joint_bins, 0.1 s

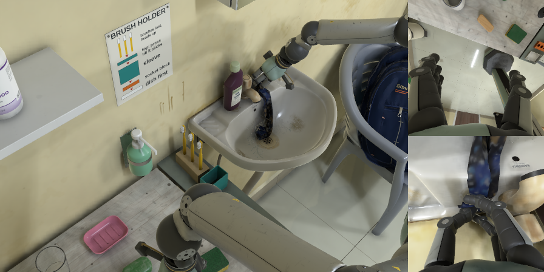R joints 81 54 -98 72 -44 -10 27, 718 -436 121, 51 -1 -86, 18 98 10, 0, tips 0 -6 144, 23 -12 139, 0 11 149, -23 -5 144. L joints -18 133 9 109 -62 33 -142, 460 446 339, 0 0 -100, 0 -100 0, 126, tips 0 76 145, 23 -74 147, 0 -74 147, -23 -74 147. Torso joints 859. Base. Camera 232 756 1259, 34 -57 -75, -85 -53 1

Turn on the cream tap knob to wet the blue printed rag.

128 130 128 126 129 130 125 0 128 128 128 128 128 128 128 128 128 128 128 128 128 128 128 128 128 128 128 255 128 128 128 128 128 128 128 128 128 128 128 128 128 128 128 128
